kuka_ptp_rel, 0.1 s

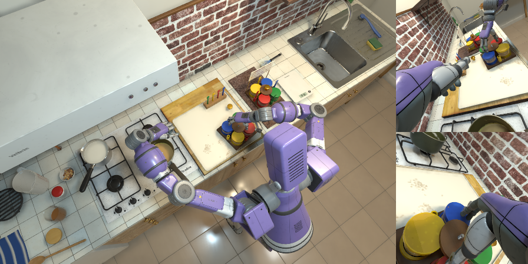R joints 102 52 -72 124 67 -69 34, 471 -89 124, 2 0 -100, 79 61 2, 88, tips 15 -5 125, 24 99 126, 6 98 125, -10 40 66. L joints 148 47 -119 46 -30 91 109, 558 333 299, 0 -10 -100, -31 95 -9, 0, tips 65 -95 80, 23 -80 105, 5 -84 111, -13 -79 106. Torso joints 441. Base. Camera 96 435 1411, 33 -21 -92, -53 -85 1

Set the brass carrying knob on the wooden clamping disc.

R: PTP_REL {A1 0.48, A2 -0.77, A3 0.50, A4 -4.60, A5 2.52, A6 0.34, A7 -4.54}
R: GRIP(68.6)
R: SET_thumb({thumb_x 0.1, thumb_y 1.8, thumb_z 0.1})
R: SET_index({index_x 0.0, index_y -2.1, index_z 0.1})
R: SET_middle({middle_x 0.0, middle_y -1.7, middle_z 0.0})
L: PTP_REL {A1 -0.10, A2 -0.14, A3 0.01, A4 -0.22, A5 0.04, A6 0.05, A7 -0.05}
